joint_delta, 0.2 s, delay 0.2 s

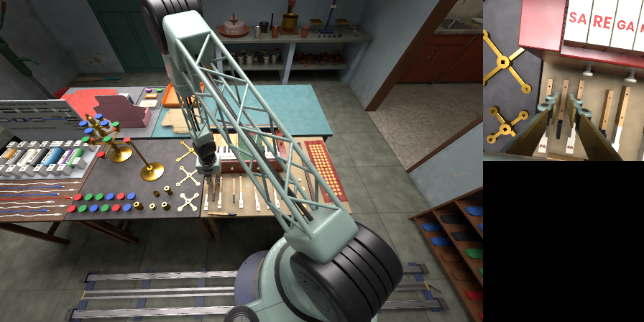R joints -19 65 120 -1 -4 34, 610 200 36, -1 0 -100, -26 -97 0, 22. Torso joints 340. Base. Camera 50 189 1000, 56 -17 -81, -28 -96 0

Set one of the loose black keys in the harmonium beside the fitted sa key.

R500501500500497500478 B500500500
